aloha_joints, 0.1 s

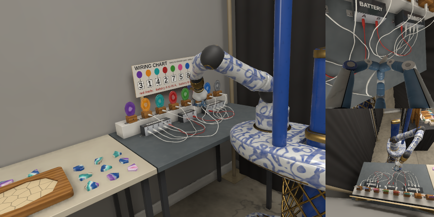R joints -78 56 -81 121 45 34 98, 512 8 967, 35 -45 -82, -55 -81 21, 1, tips 0 -8 133, 5 4 130, -8 7 133. Torso joints 542. Base. Camera -491 943 1347, 81 -52 -26, -56 -82 -11
[-1.354, 0.977, -1.413, 2.106, 0.786, 0.596, 1.713, 0.01, 0.000, -0.008, 0.133, 0.005, 0.004, 0.130, -0.008, 0.007, 0.133, 0.542, 0.000, 0.000, 0.000]

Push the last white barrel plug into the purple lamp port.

[-1.416, 0.974, -1.401, 2.028, 0.778, 0.606, 1.716, 0.03, 0.000, 0.007, 0.122, -0.009, -0.005, 0.117, 0.011, -0.006, 0.115, 0.542, 0.000, 0.000, 0.000]
